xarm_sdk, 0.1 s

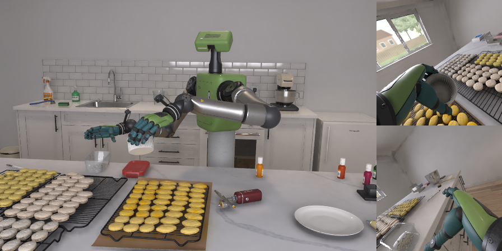R 645 -120 93, 53 78 -34, 85 -49 21, 96, tips 15 -29 113, 21 122 114, 4 123 115, -13 123 111, -29 119 91. L 618 525 220, 50 -1 -87, -74 -52 -42, 84, tips 15 8 124, 21 -90 125, 4 -91 126, -12 -87 122, -27 -84 109. Camera 937 1646 512, -40 -90 -20, -91 40 1
right.set_servo_cartesian([644.8, -120.3, 93.4, 148.7, -66.7, 89.0])
right.set_gripper_position(850)
right.move_thumb(15.0, -28.9, 113.3)
right.move_index(21.1, 121.8, 113.9)
right.move_middle(4.0, 122.6, 114.9)
right.move_ring(-12.9, 123.3, 110.8)
right.move_little(-28.9, 118.8, 90.6)
left.set_servo_cartesian([618.4, 525.5, 219.5, -154.1, -15.7, -62.5])
left.set_gripper_position(745)
left.move_thumb(15.1, 8.4, 123.8)
left.move_index(20.8, -90.4, 125.3)
left.move_middle(4.0, -91.0, 125.8)
left.move_ring(-11.9, -87.5, 121.8)
left.move_little(-27.5, -84.1, 108.8)

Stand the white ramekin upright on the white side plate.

right.set_servo_cartesian([644.7, -120.4, 93.5, 148.7, -66.7, 88.9])
right.move_thumb(15.3, -28.9, 113.7)
right.move_index(21.2, 121.7, 114.0)
right.move_middle(3.8, 122.4, 114.5)
right.move_little(-28.9, 119.0, 90.9)
left.set_servo_cartesian([587.7, 575.4, 222.8, -153.8, -18.7, -55.5])
left.set_gripper_position(610)
left.move_thumb(14.4, -25.8, 126.9)
left.move_index(20.0, -64.5, 123.3)
left.move_middle(4.2, -74.1, 123.3)
left.move_ring(-12.1, -81.2, 121.4)
left.move_little(-27.6, -84.1, 108.8)
